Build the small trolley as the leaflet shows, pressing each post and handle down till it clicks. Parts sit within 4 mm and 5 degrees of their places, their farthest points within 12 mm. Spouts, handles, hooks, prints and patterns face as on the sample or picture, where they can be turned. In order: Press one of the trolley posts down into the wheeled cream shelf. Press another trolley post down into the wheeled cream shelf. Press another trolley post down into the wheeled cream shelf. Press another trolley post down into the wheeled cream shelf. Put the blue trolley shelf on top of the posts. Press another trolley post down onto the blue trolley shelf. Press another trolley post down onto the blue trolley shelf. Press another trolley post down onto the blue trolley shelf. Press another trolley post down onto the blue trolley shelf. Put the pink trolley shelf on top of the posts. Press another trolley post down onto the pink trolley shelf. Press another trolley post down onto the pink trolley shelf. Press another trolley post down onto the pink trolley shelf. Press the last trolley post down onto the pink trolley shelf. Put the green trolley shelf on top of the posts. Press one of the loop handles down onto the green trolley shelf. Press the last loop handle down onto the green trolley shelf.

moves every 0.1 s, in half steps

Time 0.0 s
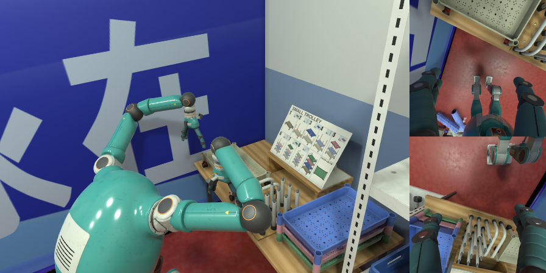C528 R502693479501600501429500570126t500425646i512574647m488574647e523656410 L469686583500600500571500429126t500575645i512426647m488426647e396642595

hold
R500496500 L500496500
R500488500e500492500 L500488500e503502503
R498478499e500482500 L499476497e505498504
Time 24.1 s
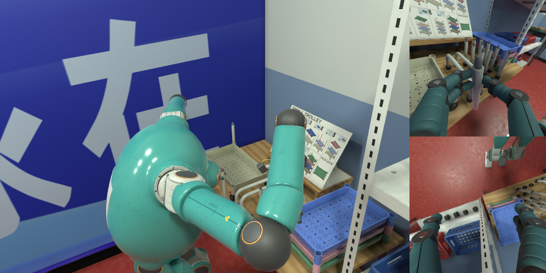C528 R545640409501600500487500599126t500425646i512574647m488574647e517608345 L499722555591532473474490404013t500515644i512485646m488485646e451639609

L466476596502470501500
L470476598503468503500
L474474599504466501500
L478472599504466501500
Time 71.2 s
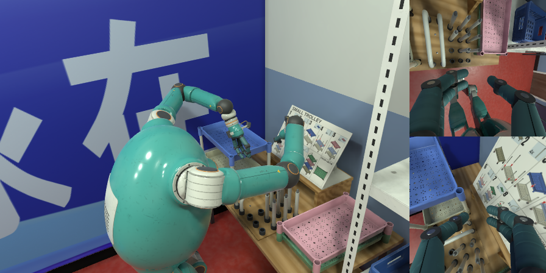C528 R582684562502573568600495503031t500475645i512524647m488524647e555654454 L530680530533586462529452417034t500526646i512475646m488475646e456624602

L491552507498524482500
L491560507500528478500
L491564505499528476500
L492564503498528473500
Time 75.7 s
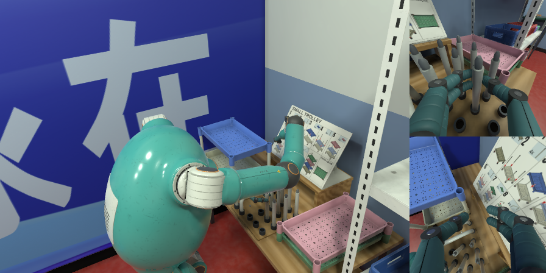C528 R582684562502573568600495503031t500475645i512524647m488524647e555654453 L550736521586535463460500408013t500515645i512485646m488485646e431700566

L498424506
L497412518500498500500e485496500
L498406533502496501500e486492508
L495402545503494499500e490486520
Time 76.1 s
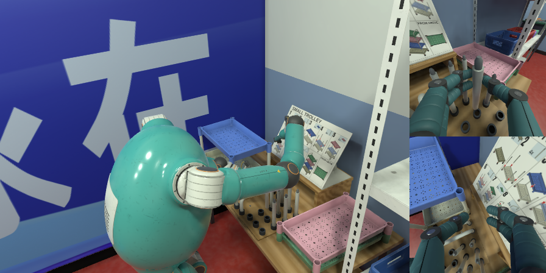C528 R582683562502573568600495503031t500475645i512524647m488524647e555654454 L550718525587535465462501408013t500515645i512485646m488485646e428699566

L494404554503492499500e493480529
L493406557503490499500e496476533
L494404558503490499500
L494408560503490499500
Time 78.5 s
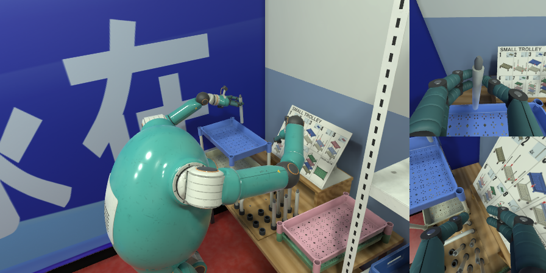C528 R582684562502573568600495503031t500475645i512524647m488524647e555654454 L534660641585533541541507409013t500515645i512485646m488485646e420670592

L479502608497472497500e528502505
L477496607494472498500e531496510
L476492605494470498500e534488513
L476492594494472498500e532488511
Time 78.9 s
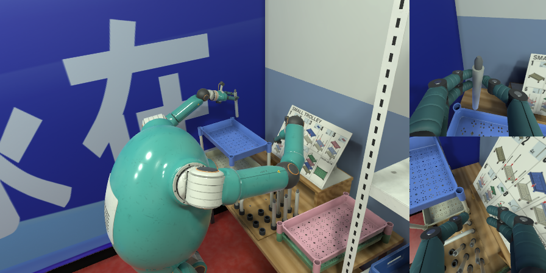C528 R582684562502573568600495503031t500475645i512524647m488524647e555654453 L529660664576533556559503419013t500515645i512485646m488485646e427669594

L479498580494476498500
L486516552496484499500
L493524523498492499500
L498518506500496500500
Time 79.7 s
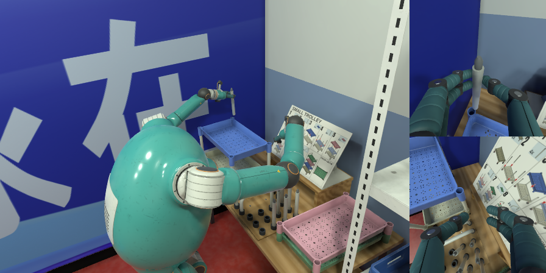C528 R582684562502573568600495503031t500475645i512524647m488524647e555654454 L525663676568534564569500427013t500515645i512485646m488485646e431668595

L491508505498500506500
L489510506496500505500
L489510506496500505500
L493514506
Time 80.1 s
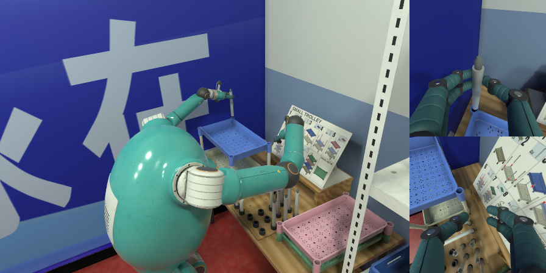C528 R582684562502573568600495503031t500475645i512524647m488524647e555654454 L523665677567538564569501427013t500515645i512485646m488485646e430667595

L500518504
L504524501
L502524501
L500526500
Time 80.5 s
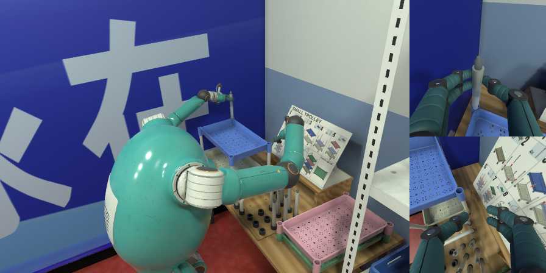C528 R582684562502573568600495503031t500475645i512524647m488524647e555654454 L524670678567539563568501427013t500515645i512485646m488485646e430668594

L500524500
L500516500
hold
hold
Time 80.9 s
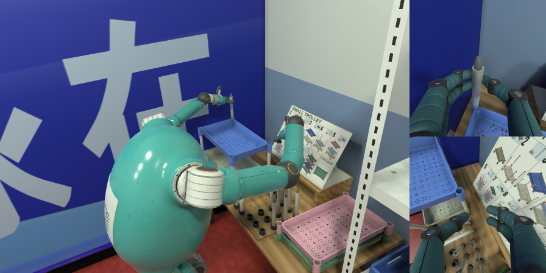C528 R582684562502573568600495503031t500475645i512524647m488524647e555654454 L524673678567538564569501427013t500515645i512485646m488485646e430670594

L500512500t500487494i500511496m500511496
L499524502497500501500t500474486i500521490m500521490
L499532504497500503500t500464475i500530483m500531483
L499536504496500505500t500464475i500530483
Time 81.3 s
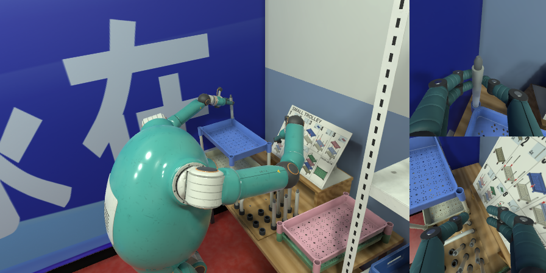C528 R582683562502573568600495503031t500475645i512524647m488524647e555654454 L524675678567539563568501427010t500513644i512486645m488486645e430670593

L499548504493500506500i500530484
L499556504t500464475
L499558504
L496556505491498507500e505516493
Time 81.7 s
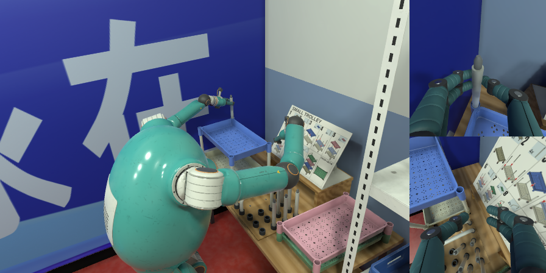C528 R582684562502573568600495503031t500475645i512524647m488524647e554654454 L524676678567538563568501427010t500513644i512486645m488485645e431670593

Le507516494
hold
L496552505t500472483i500523489m500524489
L495530502497500503500t500490495i500508497m500509497
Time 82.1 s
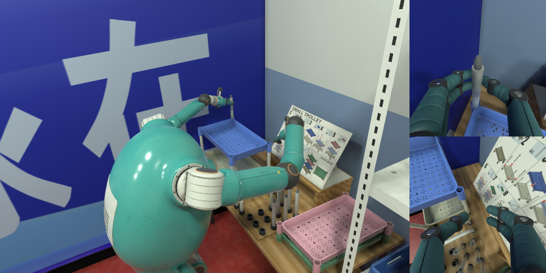C528 R582684562502573568600495503031t500475645i512524647m488524647e555654454 L524676678567539563568501427010t500513644i512486645m488485645e432671593

L496506499500500500500t500501500i500499500m500499500
L498502499t500501500i500498500m500498500
L498502499498500499500t500502500i500497500m500497500
L498498499501500498500t500503500i500496500m500496500
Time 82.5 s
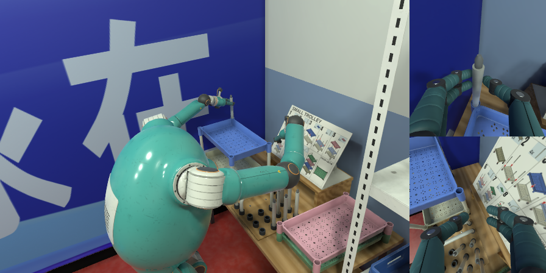C528 R582683562502573568600495503031t500475645i512524647m488524647e555654454 L524676678567539563568501427017t500517644i512483646m488483645e430671593

L496498499t500509500i500492500m500492500
L483492483t500509501m500494501
L468488462t500506501i500495501m500496501
L469494436497506501500i500497501m500498501
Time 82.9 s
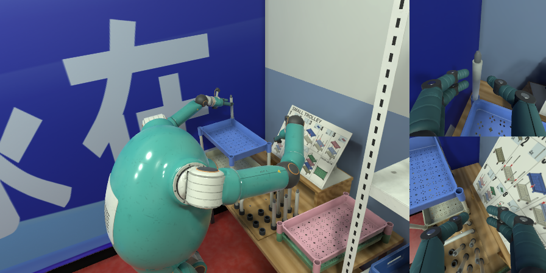C528 R582683562502573568600495503031t500475645i512524647m488524647e555654453 L519674672567538563568501427032t500525645i512476646m488476646e425672592

L483504418495514502500e449516478
L509518407495520502500m500499500
L529530404495522502500
L539530401495524502500
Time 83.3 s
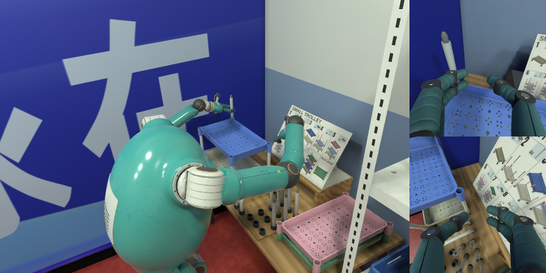C528 R582683562502573568600495503031t500475645i512524647m488524647e555654453 L522678652575541552557499418033t500526645i512475647m488475646e417676587

L539526401495526502500
L535520400495528502500
L534518397496528500500
L532514397498526499500e496514488
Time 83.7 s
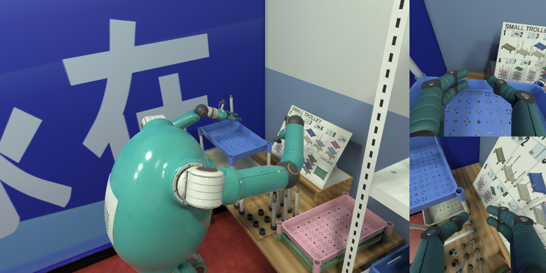C528 R582683562502573568600495503031t500475645i512524647m488524647e555654454 L530682630583543535540497409033t500526645i512475647m488475646e415678585

L530510396500526500500e501514487
L528506395500528500500e499510491
L528502397499528497500e501506496
L526502396499526497500
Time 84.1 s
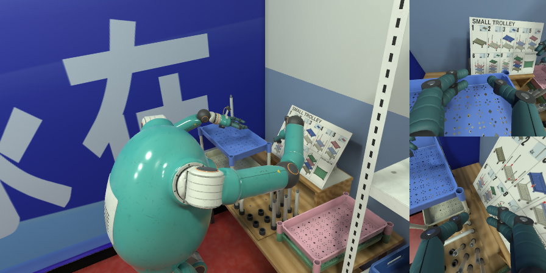C528 R582684562502573568600495503031t500475645i512524647m488524647e555654454 L536683607589542518522496402033t500526645i512475647m488475646e415680583

L526500394501526498500
L525502394501526498500
L522506395501526496500
L520514394501526496500
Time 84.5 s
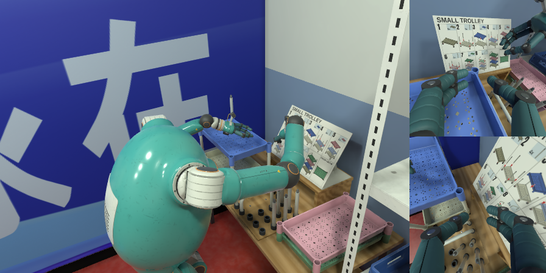C528 R582683562502573568600495503031t500475645i512524647m488524647e555654454 L541683584592540502503497400033t500526645i512475647m488475646e417683582

L518524395501524496500
L516534399499522497500
L513540402499520497500
L510546403501520496500
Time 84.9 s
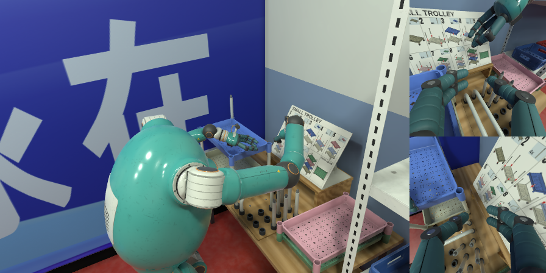C528 R582684562502573568600495503031t500475645i512524647m488524647e555654454 L544691562592538488488498401033t500526645i512475647m488475646e420689578

L509552405501520496500
L507560410501518498500
L505564412501516498500
L503568415501514498500
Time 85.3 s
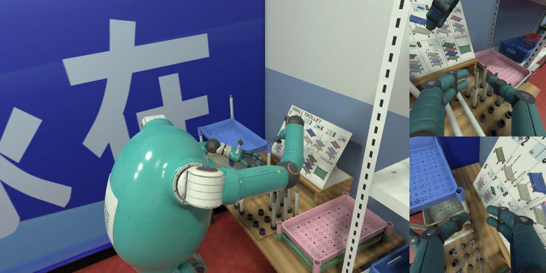C528 R582684562502573568600495503031t500475645i512524647m488524647e555654454 L546704542590536476475499403033t500526645i512475647m488475646e421696570

L502572419499514497500
L498578422499512497500
L497580426501512498500
L497582426501510498500
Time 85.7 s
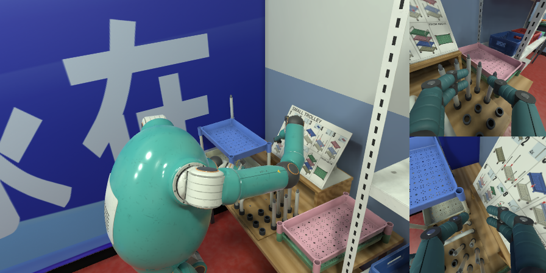C528 R582684562502573568600495503031t500475645i512524647m488524647e555654454 L545720525588535468466500406033t500526645i512475647m488475646e421701561

L499582431501510498500
L504580441500508500500
L511572455500506500500
L516556470
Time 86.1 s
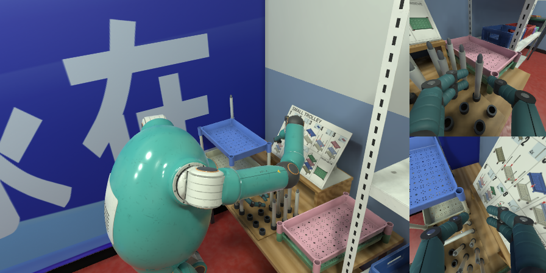C528 R582684562502573568600495503031t500475645i512524647m488524647e555654454 L547737513587534464462500408033t500526645i512475647m488475646e425705556

L517536485
L510518495
hold
hold
hold
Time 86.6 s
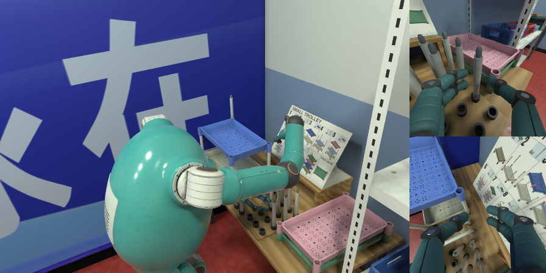C528 R582684562502573568600495503031t500475645i512524647m488524647e555654454 L548740512587534464461500408033t500526645i512475647m488475646e428706555

hold
L515500495
L529502488
L534502485
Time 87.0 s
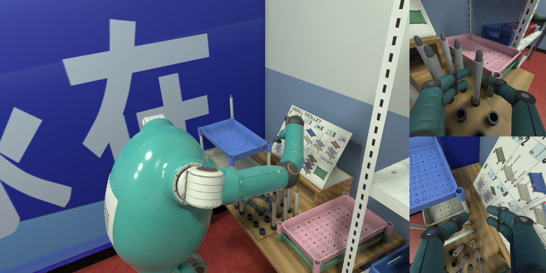C528 R582684562502573568600495503031t500475645i512524647m488524647e555654454 L552740510587534464462500408033t500526645i512475647m488475646e431707553

L530502488t500496500i500505500m500504500
L520500493t500489500i500512500m500512500
Lt500496500i500502500m500502500
L503500499t500496499i500504499m500504499
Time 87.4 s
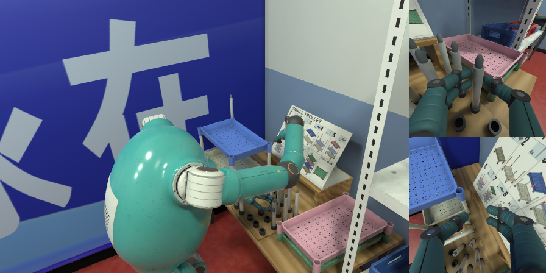C528 R582684562502573568600495503031t500475645i512524647m488524647e555654454 L556740509587534464461500408021t500519645i512481647m488481647e435707551

Lt500497500i500504500m500503500
Lt500496500i500505500
Li500504500m500504500
Li500502499m500501499
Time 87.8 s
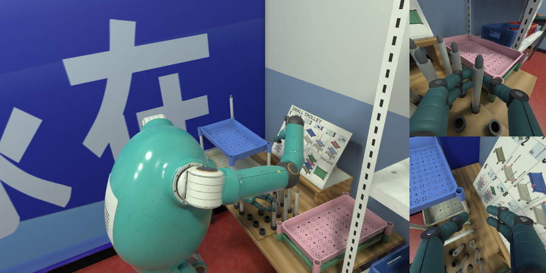C528 R582684562502573568600495503031t500475645i512524647m488524647e555654454 L556740509587534464462500408015t500517645i512485647m488484647e435708551

Lt500494498i500505498m500504498
Lt500490496i500508497m500507498
Lt500489495i500508497m500507498
L500496500t500489496i500509497m500508498
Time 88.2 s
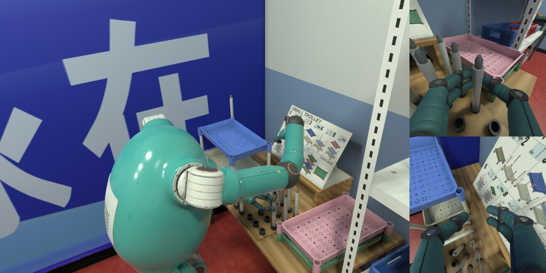C528 R582684562502573568600495503031t500475645i512524647m488524647e555654454 L556740509587534464462500408013t500515645i512486646m488485646e435708551

L500482500m500508497
L499462502
L499442504
L498426506
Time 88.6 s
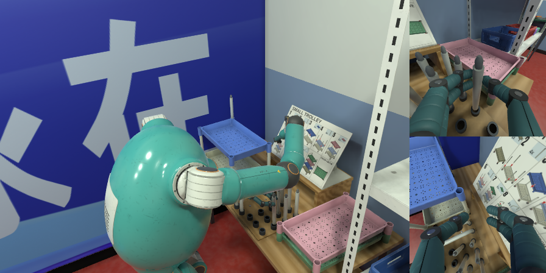C528 R582684562502573568600495503031t500475645i512524647m488524647e555654454 L556731509587534464462500408013t500515645i512486646m488485646e434708551

L494416521498498499500
L487414538498496499500
L483416555498494499500
L481418564498494499500
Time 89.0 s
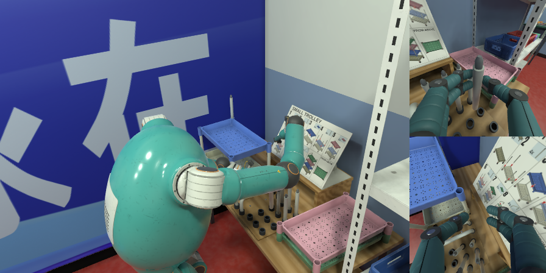C528 R582684562502573568600495503031t500475645i512524647m488524647e555654454 L553713519588534467465499406013t500515645i512486646m488485646e431706555

L482418568498494499500
L480418567498494499500
L479418569499492497500
L477422570499490497500
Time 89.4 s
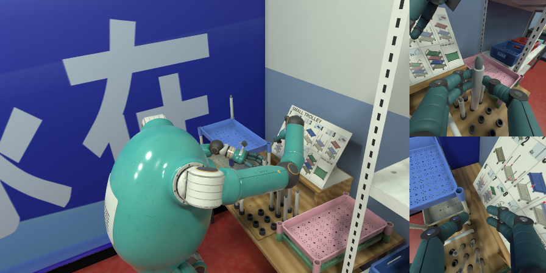C528 R582684562502573568600495503031t500475645i512524647m488524647e555654454 L549695534590533471470498405013t500515645i512486646m488485646e428700565

L476424572498490499500e483472538
L476426572498490499500
L473426573499488497500
L471430574499488497500
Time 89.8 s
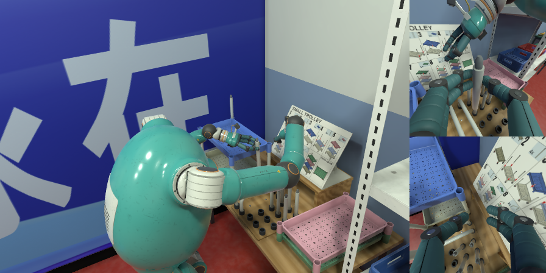C528 R582684562502573568600495503031t500475645i512524647m488524647e555654453 L543679550592531478478497403013t500515645i512486646m488485646e424693574

L468432576498488499500
L467434577498486499500
L464440580501484498500
L461446583501482498500
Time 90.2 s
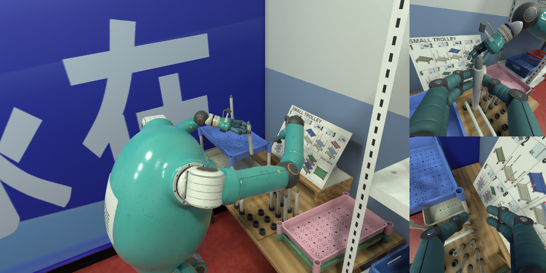C528 R582684562502573568600495503031t500475645i512524647m488524647e555654454 L536665567594531488488497401013t500515645i512486646m488485646e417684581

L458450585501480498500
L456458586501478498500
L451466586501476496500
L447474587501474496500
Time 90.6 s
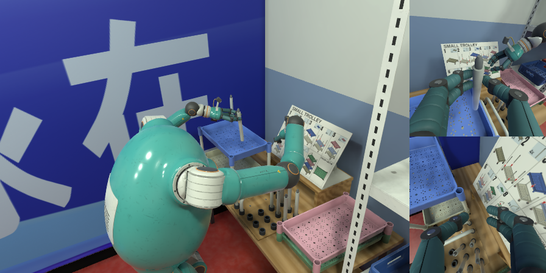C528 R582684562502573568600495503031t500475645i512524647m488524647e555654454 L526656586596529504505498400013t500515645i512486646m488485646e408678582

L442488587501470496500
L439502585503468499500e460518461
L436512582503468499500e462524455
L436518580503466497500e463522453
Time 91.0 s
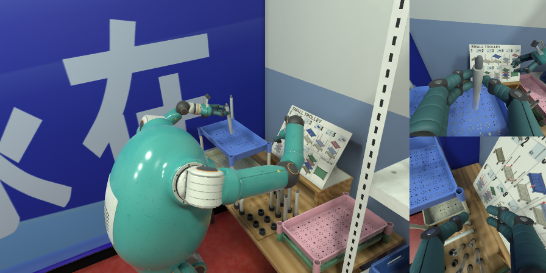C528 R582684562502573568600495503031t500475645i512524647m488524647e555654454 L512657605593528526527499404013t500515645i512486646m488485646e398680575

L434520581503466499500e467520457
L434516581503468499500
L434514581500468500500
L434510581500468500500
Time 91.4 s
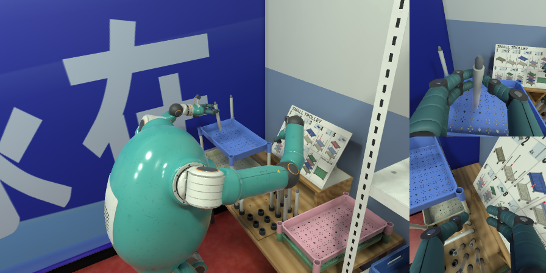C528 R582684562502573568600495503031t500475645i512524647m488524647e555654454 L497660623584527547549500413013t500515645i512486646m488485646e392684567

L434508581499468502500
L434504581499470504500
L434496580497472503500
L435492578496474505500
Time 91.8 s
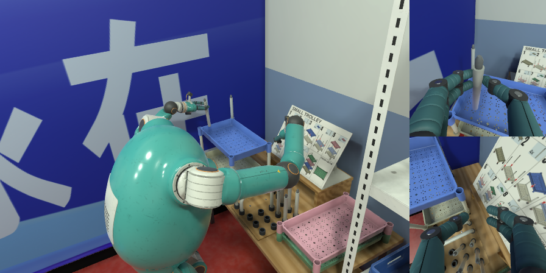C528 R582684562502573568600495503031t500475645i512524647m488524647e555654454 L482661640571529564566500425013t500515645i512486646m488485646e390683566

L439494573493476506500
L450500562493480506500
L469514540497486503500
L486524518
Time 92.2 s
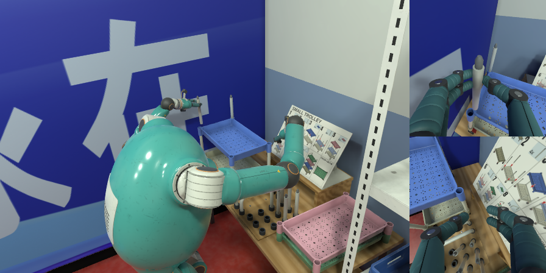C528 R582684562502573568600495503031t500475645i512524647m488524647e555654454 L473662652562534571575500434013t500515645i512486646m488485646e390680568

L496518505
hold
hold
L495508502499500504500
L490514505496500505500
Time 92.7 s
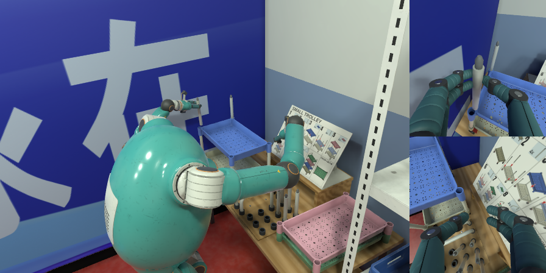C528 R582684562502573568600495503031t500475645i512524647m488524647e555654454 L472664652562535571575500434013t500515645i512486646m488485646e389681567

L487514506
L489514506497500503500t500489495m500507498
L493518506
L500520504
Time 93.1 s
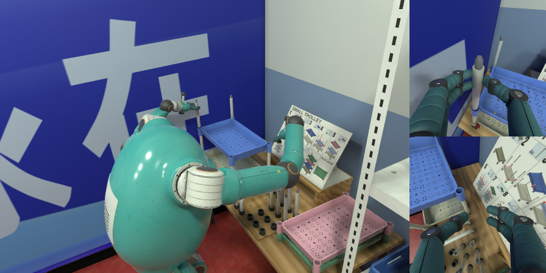C528 R582684562502573568600495503031t500475645i512524647m488524647e555654454 L470668653561538570575501434012t500515645i512486646m488485646e388680566

L501522503
L502524501
L500526500
L500524500
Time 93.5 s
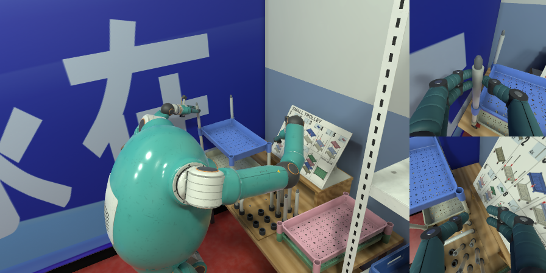C528 R582684562502573568600495503031t500475645i512524647m488524647e555654454 L470673654561538570575500434012t500515645i512486647m488485646e388682564

L500514500
hold
hold
L500510500t500480490i500517493m500516494
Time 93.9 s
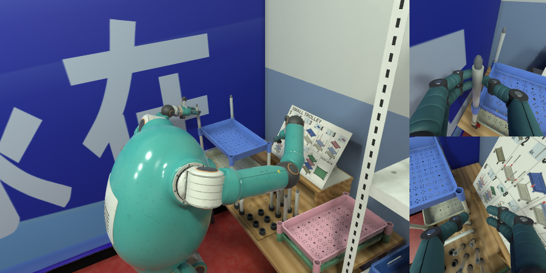C528 R582684562502573568600495503031t500475645i512524647m488524647e555654454 L470675654561538570575501434012t500515645i512486647m488485646e388683564

L499520502t500468479i500527486m500526487
L499528504497498503500t500463474i500532482m500531483
L498536506492498503500
L497542507t500464476e506510496
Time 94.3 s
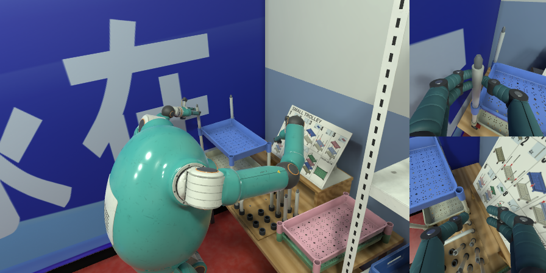C528 R582684562502573568600495503031t500475645i512524647m488524647e555654453 L471675654561537570575501434010t500513644i512487646m488485646e389683563

L494548510490498505500e507510494
L494550510
hold
hold
